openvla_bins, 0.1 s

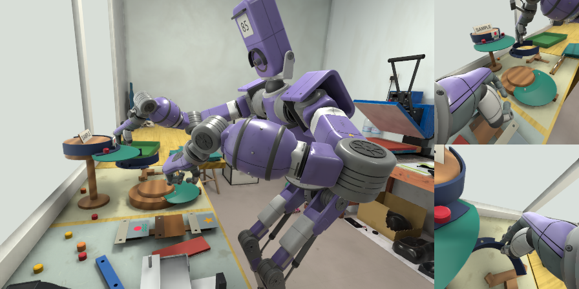R -369 31 897, 3 98 20, -95 -4 32, 0, tips 15 40 124, 24 54 126, 6 54 125, -10 42 56. L -94 112 642, 8 79 61, 96 9 -25, 3, tips 18 -34 106, 19 -60 107, 7 -44 74, -10 -40 66. Base. Camera 379, 4 -97 -24

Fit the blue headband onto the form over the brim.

136 124 124 129 107 123 0 128 128 128 127 127 127 128 128 128 128 129 128 128 128 128 128 128 128 8 128 128 128 128 128 128 128 128 128 128 128 128 128 128 128
